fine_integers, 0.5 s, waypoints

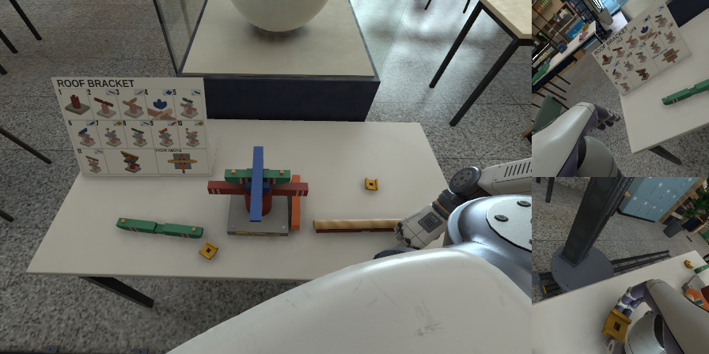R 155 -482 760, 0 0 -100, -5 100 0, 31, tips 15 25 124, 23 71 125, 6 71 124, -10 40 62, -21 39 56. L 429 350 1044, 0 0 -100, -94 34 0, 96, tips 15 12 123, 21 -106 124, 4 -106 125, -13 -107 122, -28 -104 102. Base. Camera 114 -34 1437, 51 -27 -82, -47 -88 0
15512,-48172,76015,721,-31399,18,3126,1548,2497,12360,2343,7125,12485,647,7119,12444,-971,3984,6196,-2080,3922,5605,42941,35042,104426,-18069,25655,2,9600,1507,1198,12309,2111,-10566,12424,396,-10619,12530,-1255,-10690,12154,-2815,-10438,10221,0,0,0

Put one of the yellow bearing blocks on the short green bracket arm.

16288,-47405,80167,1538,-31406,-101,1677,1681,3895,12007,2274,6342,12305,633,6347,12257,-968,3986,5792,-2111,4053,5189,42910,35063,104434,-18068,25655,1,9600,1504,1196,12309,2112,-10564,12424,394,-10618,12530,-1257,-10692,12154,-2817,-10438,10222,13,20,-2
